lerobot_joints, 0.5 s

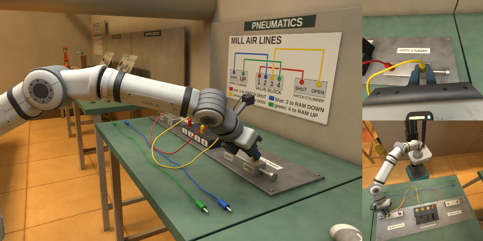R joints 46 55 47 40 46 -59, 716 -542 70, 72 -10 -68, -13 -99 0, 14. Torso joints 343. Camera 101 -917 362, 65 71 -27, 74 -67 1
{"j1.pos": 46.5, "j2.pos": 55.1, "j3.pos": 47.0, "j4.pos": 39.8, "j5.pos": 45.7, "j6.pos": -59.0, "grip.pos": 12, "t1.pos": 343.2}

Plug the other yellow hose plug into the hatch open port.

{"j1.pos": 46.4, "j2.pos": 55.9, "j3.pos": 46.1, "j4.pos": 38.7, "j5.pos": 46.5, "j6.pos": -57.7, "grip.pos": 0, "t1.pos": 342.4}
